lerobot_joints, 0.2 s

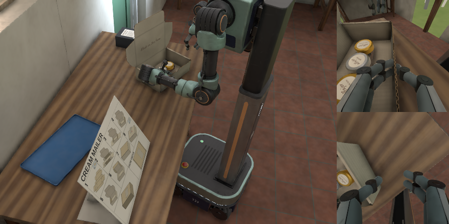R joints -13 3 125 11 -109 122, 345 -218 873, 6 12 -99, -45 -88 -14, 44, tips 0 -31 146, 12 30 146, -12 30 146. L joints -11 2 100 57 -96 -11, 323 57 841, -13 -81 -57, -98 20 -7, 0, tips 0 10 145, 12 -5 145, -12 -4 147. Torso joints 782. Base. Camera -346 1292 1944, 34 -63 -70, -85 -52 5
{"right_j1.pos": -12.9, "right_j2.pos": 3.2, "right_j3.pos": 125.3, "right_j4.pos": 10.7, "right_j5.pos": -108.6, "right_j6.pos": 121.8, "right_grip.pos": 35, "right_thumb_x.pos": 0.0, "right_thumb_y.pos": -31.0, "right_thumb_z.pos": 145.7, "right_index_x.pos": 11.5, "right_index_y.pos": 30.1, "right_index_z.pos": 146.2, "right_middle_x.pos": -11.5, "right_middle_y.pos": 29.7, "right_middle_z.pos": 146.3, "left_j1.pos": -11.2, "left_j2.pos": 2.0, "left_j3.pos": 99.9, "left_j4.pos": 57.1, "left_j5.pos": -96.3, "left_j6.pos": -10.5, "left_grip.pos": 0, "left_thumb_x.pos": 0.0, "left_thumb_y.pos": 9.7, "left_thumb_z.pos": 144.8, "left_index_x.pos": 11.5, "left_index_y.pos": -4.8, "left_index_z.pos": 145.0, "left_middle_x.pos": -11.5, "left_middle_y.pos": -3.9, "left_middle_z.pos": 146.7, "t1.pos": 782.0, "forward.pos": 0.0, "left.pos": 0.0, "turn_left.pos": 0.0}

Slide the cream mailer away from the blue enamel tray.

{"right_j1.pos": -12.6, "right_j2.pos": 11.3, "right_j3.pos": 131.0, "right_j4.pos": 24.5, "right_j5.pos": -104.6, "right_j6.pos": 118.5, "right_grip.pos": 28, "right_thumb_x.pos": 0.0, "right_thumb_y.pos": -24.0, "right_thumb_z.pos": 143.7, "right_index_x.pos": 11.5, "right_index_y.pos": 26.1, "right_index_z.pos": 145.2, "right_middle_x.pos": -11.5, "right_middle_y.pos": 25.7, "right_middle_z.pos": 145.3, "left_j1.pos": -11.1, "left_j2.pos": 2.0, "left_j3.pos": 99.8, "left_j4.pos": 57.1, "left_j5.pos": -96.4, "left_j6.pos": -10.4, "left_grip.pos": 0, "left_thumb_x.pos": 0.0, "left_thumb_y.pos": 8.7, "left_thumb_z.pos": 144.8, "left_index_x.pos": 11.5, "left_index_y.pos": -3.8, "left_index_z.pos": 145.0, "left_middle_x.pos": -11.5, "left_middle_y.pos": -2.9, "left_middle_z.pos": 146.7, "t1.pos": 782.0, "forward.pos": 0.0, "left.pos": 0.1, "turn_left.pos": 0.0}
